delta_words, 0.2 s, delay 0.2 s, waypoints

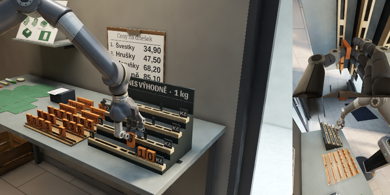R -73 546 1047, 12 98 18, 57 -22 80, 7, tips 0 0 170, 30 37 178, 0 31 179, -30 37 178. Camera 1517, 0 34 94, 100 0 0

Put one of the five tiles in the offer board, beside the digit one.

R right 2 down 18 near 2 tipright 1 close 7t500502499i500500500m500496499r500500500
